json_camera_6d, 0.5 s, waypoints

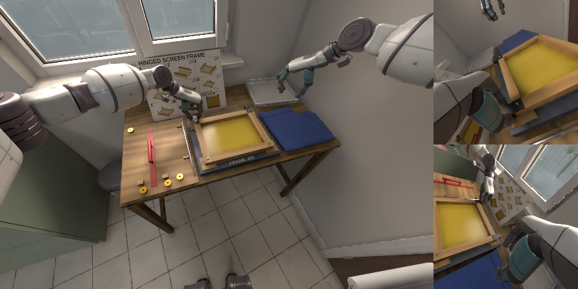R 314 -227 686, 0 60 80, -82 -46 34, 50, tips 22 23 153, 30 93 155, 6 93 154. L -114 -143 829, 1 64 77, -94 27 -21, 4, tips 22 -41 152, 24 -75 155, 9 -56 78. Base. Head -8 54. Camera 640, 0 -59 -80
{"right": {"position": [0.314, -0.227, 0.686], "rotation": [-0.572, 0.658, -0.490, -0.820, -0.456, 0.345], "gripper": 0.050, "thumb": [0.022, 0.023, 0.153], "index": [0.030, 0.093, 0.155], "middle": [0.006, 0.093, 0.154]}, "left": {"position": [-0.114, -0.143, 0.829], "rotation": [0.348, 0.720, -0.601, -0.937, 0.275, -0.214], "gripper": 0.004, "thumb": [0.022, -0.041, 0.152], "index": [0.024, -0.075, 0.155], "middle": [0.009, -0.056, 0.078]}, "base": [0.000, 0.000, 0.000], "head": [-0.134, 0.935]}

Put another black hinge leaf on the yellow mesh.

{"right": {"position": [0.314, -0.228, 0.686], "rotation": [-0.572, 0.658, -0.490, -0.820, -0.456, 0.345], "gripper": 0.050, "thumb": [0.022, 0.023, 0.153], "index": [0.030, 0.093, 0.155], "middle": [0.006, 0.094, 0.154]}, "left": {"position": [-0.114, -0.143, 0.829], "rotation": [0.352, 0.718, -0.600, -0.936, 0.287, -0.206], "gripper": 0.012, "thumb": [0.023, -0.034, 0.153], "index": [0.023, -0.082, 0.155], "middle": [0.009, -0.055, 0.080]}, "base": [0.000, 0.000, 0.000], "head": [-0.133, 0.935]}
